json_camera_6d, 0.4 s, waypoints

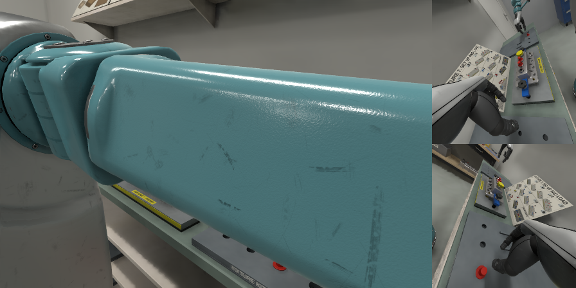R 116 158 477, -5 97 26, -26 -26 93, 14, tips 16 26 124, 15 68 125, 6 43 74. L -343 -56 874, -3 97 25, -99 -6 12, 30, tips 15 -16 124, 15 -78 125, 7 -44 74. Base. Camera 355, 4 -97 -25
{"right": {"position": [0.116, 0.158, 0.477], "rotation": [-0.966, 0.020, -0.259, -0.255, -0.261, 0.931], "gripper": 0.014, "thumb": [0.016, 0.026, 0.124], "index": [0.015, 0.068, 0.125], "middle": [0.006, 0.043, 0.074]}, "left": {"position": [-0.343, -0.056, 0.874], "rotation": [-0.127, 0.245, -0.961, -0.991, -0.064, 0.115], "gripper": 0.030, "thumb": [0.015, -0.016, 0.124], "index": [0.015, -0.078, 0.125], "middle": [0.007, -0.044, 0.074]}, "base": [0.000, 0.000, 0.000]}

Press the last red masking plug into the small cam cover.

{"right": {"position": [0.117, 0.193, 0.458], "rotation": [-0.952, 0.033, -0.303, -0.302, -0.253, 0.919], "gripper": 0.014, "thumb": [0.015, 0.026, 0.124], "index": [0.015, 0.067, 0.125], "middle": [0.006, 0.043, 0.074]}, "left": {"position": [-0.343, -0.056, 0.874], "rotation": [-0.127, 0.245, -0.961, -0.991, -0.064, 0.115], "gripper": 0.029, "thumb": [0.016, -0.016, 0.124], "index": [0.015, -0.077, 0.125], "middle": [0.007, -0.044, 0.074]}, "base": [0.000, 0.000, 0.000]}
